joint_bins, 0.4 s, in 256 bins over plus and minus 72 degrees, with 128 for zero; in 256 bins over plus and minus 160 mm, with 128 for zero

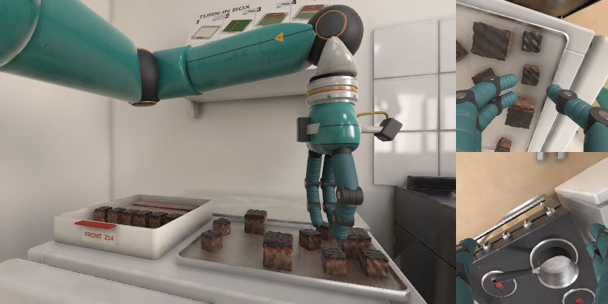R joints 133 76 -61 106 125 -115 -19, 389 -204 1169, 0 0 -100, 0 100 0, 126, tips 0 -75 146, 12 74 147, -12 74 147. L joints 101 69 -64 115 -84 93 -71, 457 179 919, 0 -1 -100, -76 -65 1, 33, tips 0 25 145, 12 -25 147, -12 -24 146. Torso joints 406. Base. Head 46 0. Camera 161 65 1007, 70 72 0, 72 -70 0

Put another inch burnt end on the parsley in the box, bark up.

128 128 128 128 128 128 128 255 128 128 128 128 128 128 128 128 128 125 127 126 128 124 125 128 67 128 128 128 128 128 128 128 128 128 128 128 128 128 128 128
